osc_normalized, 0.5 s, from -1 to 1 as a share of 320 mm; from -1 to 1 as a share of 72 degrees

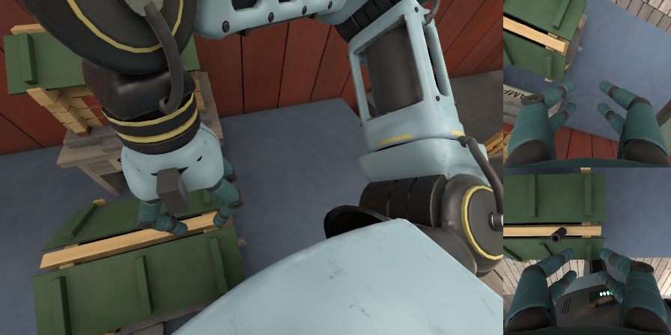R 238 -43 1095, -7 4 -100, -35 -94 -2, 33, tips 19 -25 131, 19 25 131, -19 24 131, -19 -24 131. L 419 258 1110, 0 -1 -100, -3 100 -1, 33, tips 19 25 131, 19 -24 131, -19 -25 131, -19 24 131. Base. Camera 113 -40 1338, 47 -33 -81, -57 -82 0

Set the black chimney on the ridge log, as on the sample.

[-0.086, -0.133, 0.029, 0.000, 0.000, 0.000, 0.41, 0.000, 0.000, 0.000, 0.000, 0.000, 0.000, 0.000, 0.000, 0.000, 0.000, 0.000, 0.000, 0.000, -0.003, 0.001, 0.000, 0.000, 0.000, 0.41, 0.000, 0.000, 0.000, 0.000, 0.000, 0.000, 0.000, 0.000, 0.000, 0.000, 0.000, 0.000, 0.000, 0.000, 0.000]
